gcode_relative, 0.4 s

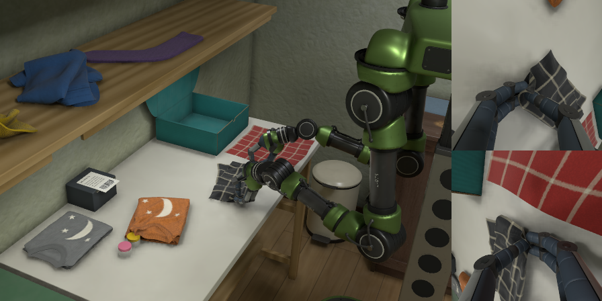R 534 -122 26, 49 13 -86, -76 -43 -49, 0, tips 0 -5 142, 12 8 145, -12 8 145. L 493 89 26, 46 -11 -88, 73 -52 44, 0, tips 0 4 141, 12 -7 145, -12 -6 144. Base. Camera -133 1438 1040, 39 -78 -49, -89 -46 3

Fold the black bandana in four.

T1 G91 G1 X-0.9 Y0.0 Z2.4 A0.0 B1.2 C0.0 S9.3
T1 M100 (thumb) 0.0 -24.0 10.6
T1 M100 (index) 0.0 20.8 7.6
T1 M100 (middle) 0.0 20.5 7.7
